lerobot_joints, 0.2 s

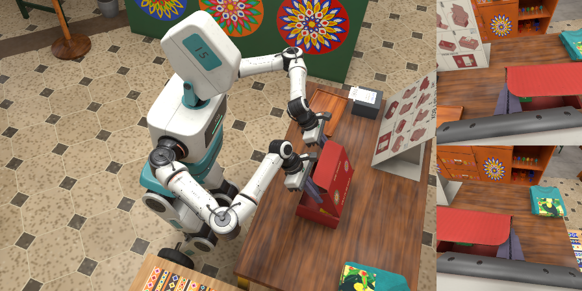R joints 91 30 -78 107 -123 93 76, 572 -103 985, 62 -2 -78, -6 -100 -2, 2. L joints 97 32 -85 107 -119 87 77, 574 106 984, 62 0 -78, 4 -100 2, 2. Torso joints 291. Base. Camera 544 -918 2233, -25 57 -78, 93 37 -2
{"right_j1.pos": 90.8, "right_j2.pos": 30.1, "right_j3.pos": -77.6, "right_j4.pos": 107.1, "right_j5.pos": -123.4, "right_j6.pos": 92.8, "right_j7.pos": 76.5, "right_grip.pos": 1, "left_j1.pos": 96.9, "left_j2.pos": 31.9, "left_j3.pos": -85.0, "left_j4.pos": 106.9, "left_j5.pos": -119.0, "left_j6.pos": 86.6, "left_j7.pos": 77.2, "left_grip.pos": 1, "t1.pos": 290.8, "forward.pos": 0.0, "left.pos": 0.0, "turn_left.pos": 0.0}

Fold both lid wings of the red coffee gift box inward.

{"right_j1.pos": 87.3, "right_j2.pos": 32.6, "right_j3.pos": -82.8, "right_j4.pos": 117.6, "right_j5.pos": -137.4, "right_j6.pos": 91.8, "right_j7.pos": 85.3, "right_grip.pos": 0, "left_j1.pos": 93.9, "left_j2.pos": 34.7, "left_j3.pos": -89.9, "left_j4.pos": 118.0, "left_j5.pos": -134.3, "left_j6.pos": 85.6, "left_j7.pos": 87.7, "left_grip.pos": 0, "t1.pos": 290.9, "forward.pos": 0.0, "left.pos": -0.1, "turn_left.pos": 0.0}
